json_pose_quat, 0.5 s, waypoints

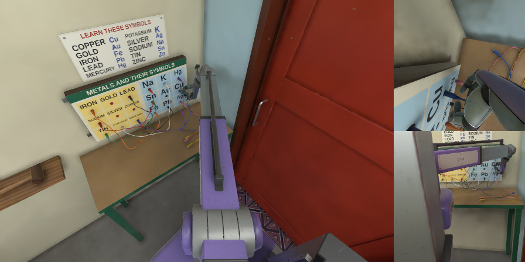R 733 -444 188, 62 70 -36, -6 -42 -91, 7, tips 18 29 104, 18 66 105, 6 36 86, -8 31 77, -18 32 68. Base. Camera 13 115 855, 48 -46 -74, -69 -72 0
{"arm": {"position": [0.733, -0.444, 0.188], "rotation": [0.502, -0.801, 0.198, -0.260], "gripper": 0.007, "thumb": [0.018, 0.029, 0.104], "index": [0.018, 0.066, 0.105], "middle": [0.006, 0.036, 0.086], "ring": [-0.008, 0.031, 0.077], "little": [-0.018, 0.032, 0.068]}, "base": [0.000, 0.000, 0.000]}

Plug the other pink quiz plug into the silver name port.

{"arm": {"position": [0.667, -0.441, 0.188], "rotation": [0.493, -0.806, 0.182, -0.272], "gripper": 0.009, "thumb": [0.018, 0.028, 0.104], "index": [0.018, 0.068, 0.105], "middle": [0.006, 0.036, 0.087], "little": [-0.018, 0.033, 0.071]}}
